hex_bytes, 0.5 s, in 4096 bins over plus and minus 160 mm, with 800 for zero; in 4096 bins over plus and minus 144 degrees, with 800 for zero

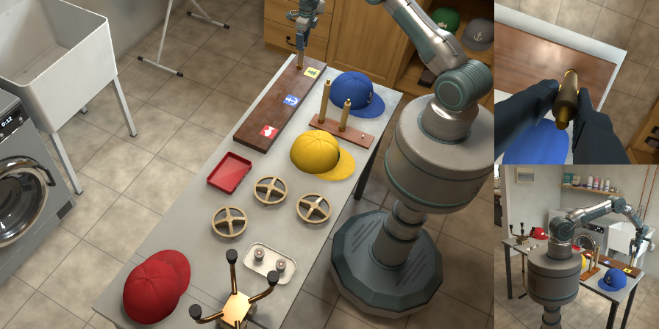R 233 1266 1609, 0 100 -1, 47 1 88, 24. Base. Camera 1422, 0 80 61, 100 0 0

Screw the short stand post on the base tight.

7EF7F88037FC800878FFF800800800
